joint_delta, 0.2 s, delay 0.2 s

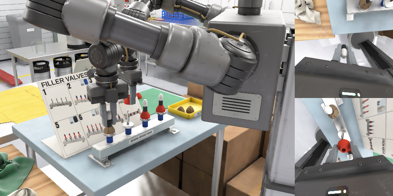R joints 111 4 -109 110 -67 14 140, 441 -33 198, 0 -1 -100, 82 -57 0, 38. L joints 114 28 -110 131 -70 11 148, 409 188 212, 0 0 -100, -68 -73 0, 17. Torso joints 805. Base. Camera -2 928 615, 34 -87 -36, -93 -36 0

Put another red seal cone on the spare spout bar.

R477485490483505478497487 L500500500500500500500492 B500500500
